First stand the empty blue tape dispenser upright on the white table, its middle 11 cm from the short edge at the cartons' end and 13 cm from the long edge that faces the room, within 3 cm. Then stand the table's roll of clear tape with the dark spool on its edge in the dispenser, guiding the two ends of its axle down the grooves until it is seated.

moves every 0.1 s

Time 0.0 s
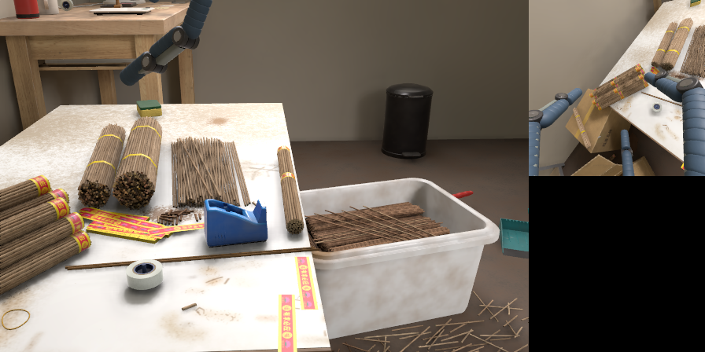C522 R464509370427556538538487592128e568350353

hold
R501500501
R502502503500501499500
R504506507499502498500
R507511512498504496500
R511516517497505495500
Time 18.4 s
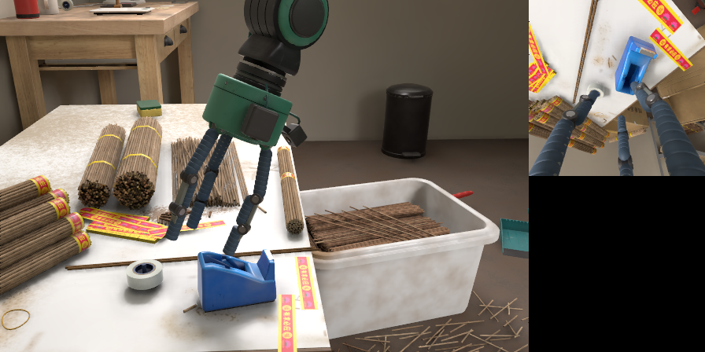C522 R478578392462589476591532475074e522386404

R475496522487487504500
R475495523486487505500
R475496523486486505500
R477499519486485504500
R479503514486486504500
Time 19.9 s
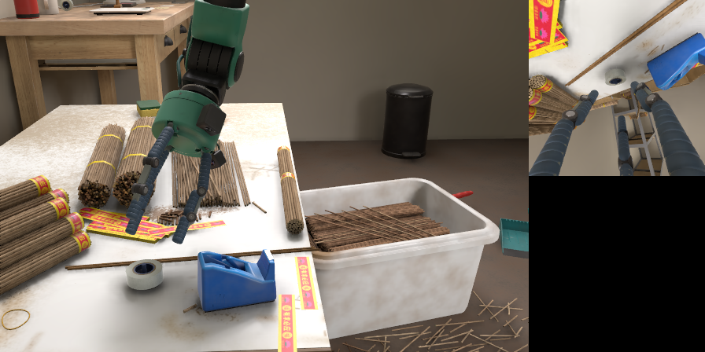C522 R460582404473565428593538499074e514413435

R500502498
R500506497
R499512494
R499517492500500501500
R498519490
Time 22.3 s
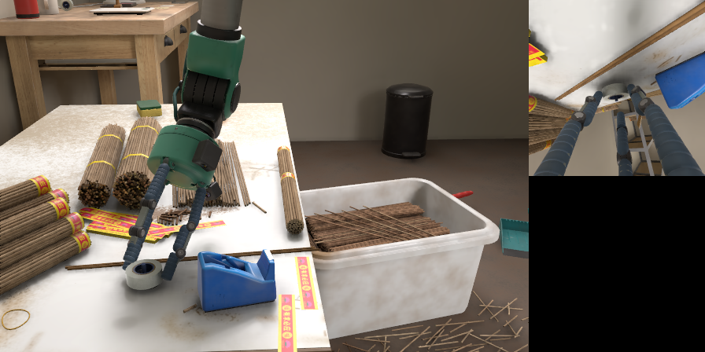C522 R458593397473564428592538500057e510424432

R502488499504499499500
R503484499507499498500
R503480499510498497500
R505479498513497496500
R505479498516496496500
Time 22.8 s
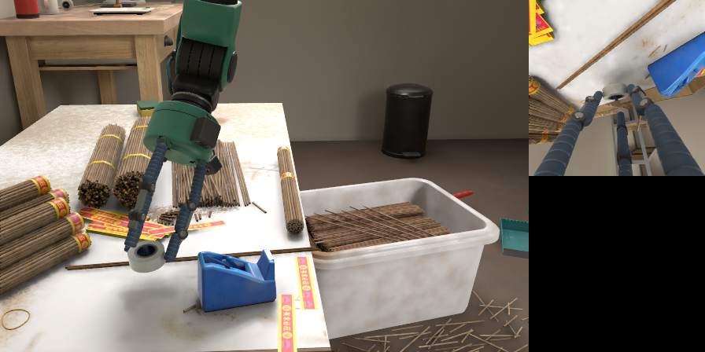C522 R460585397477574437593535507057e511408425

R506479498518496496500
R506479498518496496500
R506479498518495496500
R508482497517495497500
R511486496517495498500
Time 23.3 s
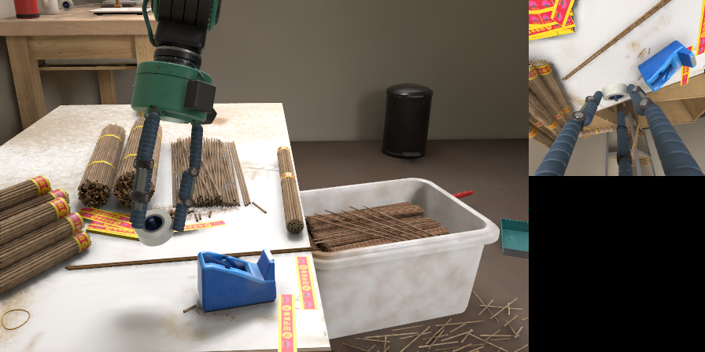C522 R463575396485591462594525523057e512386409

R515490493517494499500
R517494491518494500500
R518497490517494500500
R519498491517495501500
R518498491516495502500
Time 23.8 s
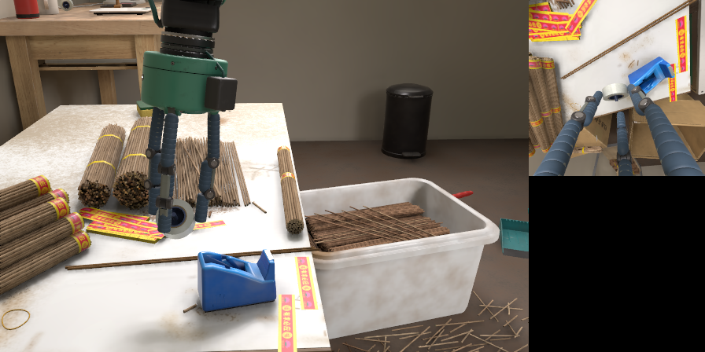C522 R472572392487599489591516539057e514376392

R518498492515495503500
R517498492515495503500
R517499492514495504500
R516498491514495505500
R518497491515496506500e523503466
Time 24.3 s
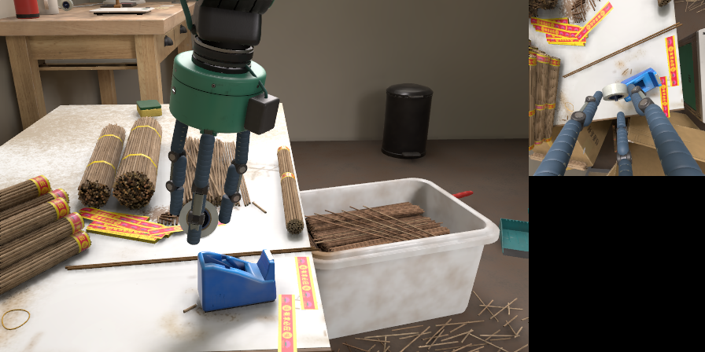C522 R480571388480597513586511550057e527376375

R518498491517496507500
R517499491518495507500
R515501492517495508500
R510506495517496509500
R507512497517497509500
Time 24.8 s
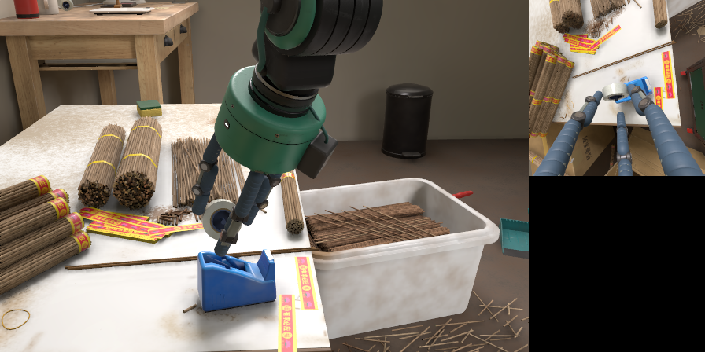C522 R488572384465585539581506559057e533382357

R503515499516497508500
R500514500513498507500
R500510501508499505500
R500506501505499503500
hold
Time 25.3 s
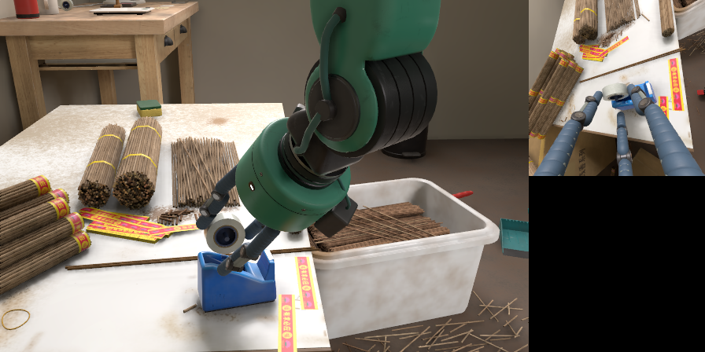C522 R489578384456572554578502562057e530397346

R500502500501500501500
hold
hold
hold
R500500500
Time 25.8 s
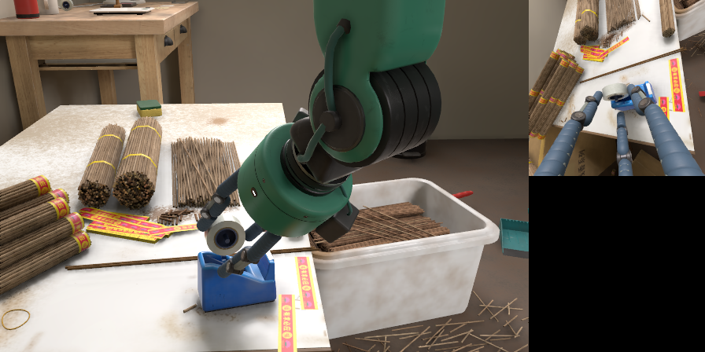C522 R489578384455571554578502562057e530398345

R500502500
R501505500
R501508500500501500500
R500511499
R500513499
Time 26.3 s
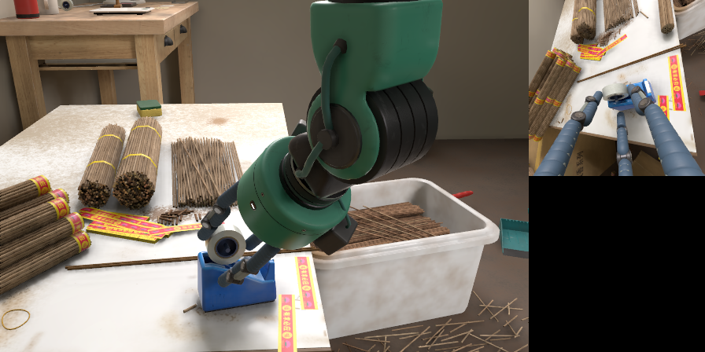C522 R489582384456571555579502562057e529401345

R500512500
R500510500
R500509500
R501507500
R501506500
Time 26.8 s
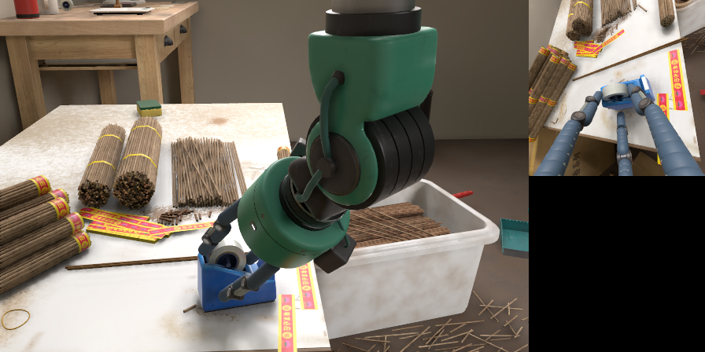C522 R489587384455571555579502562057e527407344

R500504500
R500503500
hold
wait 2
R500500500500500500513
hold
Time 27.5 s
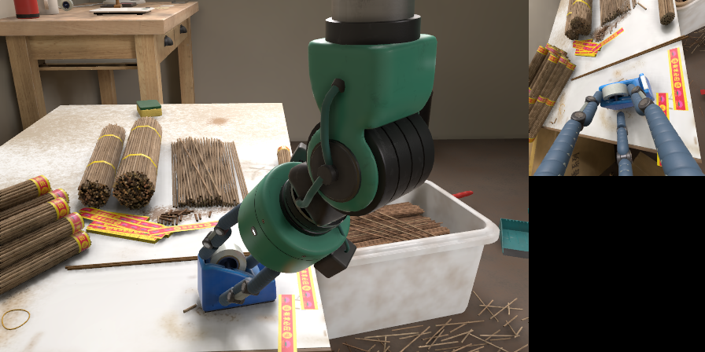C522 R489588384455571555579502562057e527408344

hold
hold
hold
hold
R500498500
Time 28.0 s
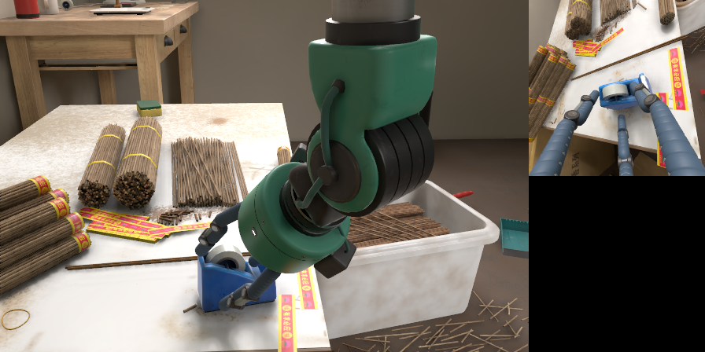C522 R489588384455571555579502562071e527408344

R500497500
R501494499
R502490498
R503483496500500500530
R504477495
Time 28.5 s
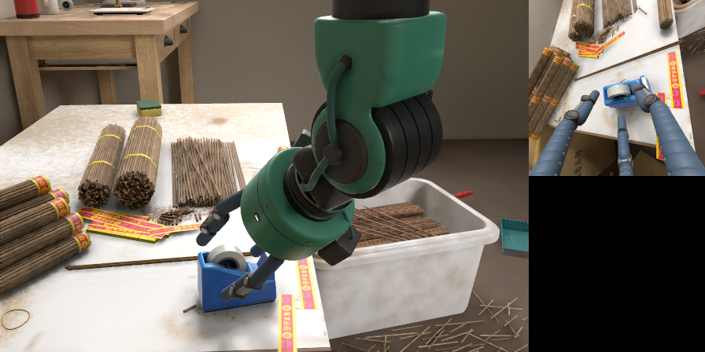C522 R490583382455571554579502562070e529404344

R506471493
R508465491
R509461488
R509459488
R508462489
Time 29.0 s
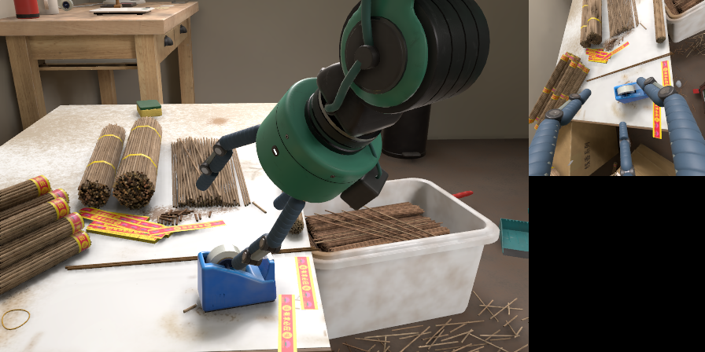C522 R494566378455571554578502562100e537386340

R508465490
R506472492
R504481495
R502491498
R501496499
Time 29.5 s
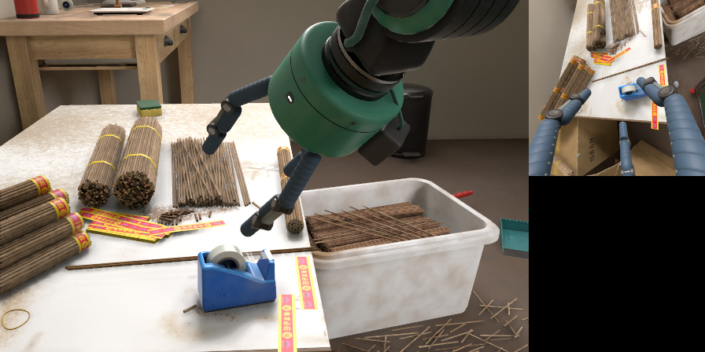C522 R497553374455571554579502562100e543374338

hold
hold
hold
hold
hold
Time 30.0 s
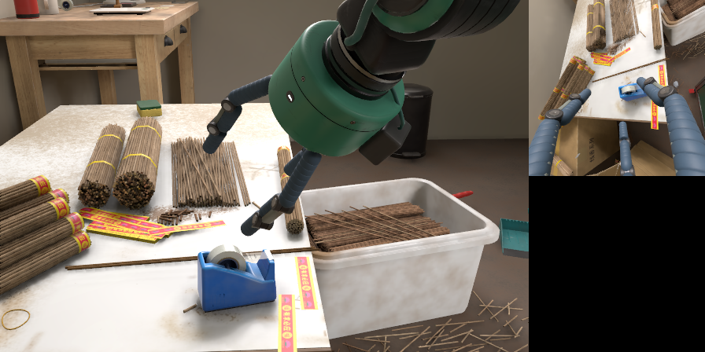C522 R497553374455571555579502562101e543374338

hold
hold
hold
hold
hold
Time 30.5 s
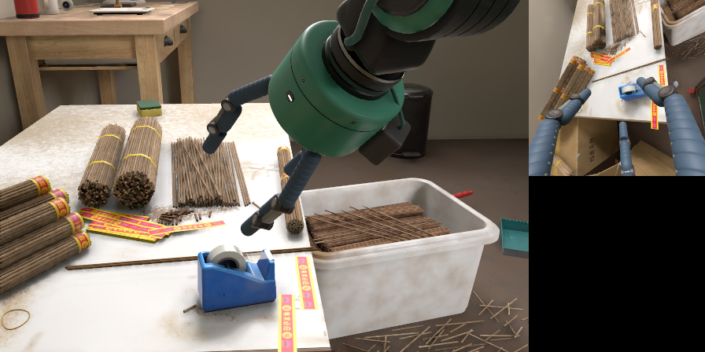C522 R497553374455571555579502562101e543374338

hold
hold
hold
hold
hold
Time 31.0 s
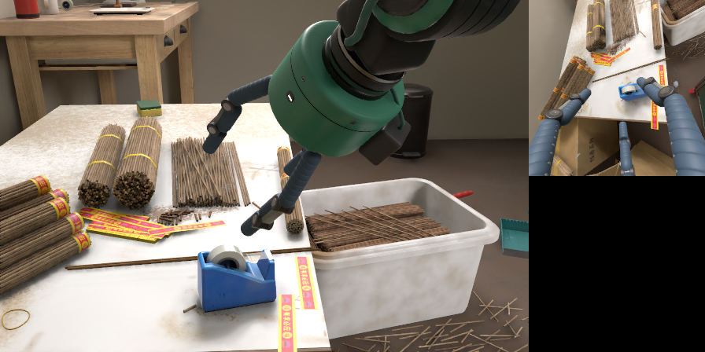C522 R497553374455571555579502562101e543374338

done
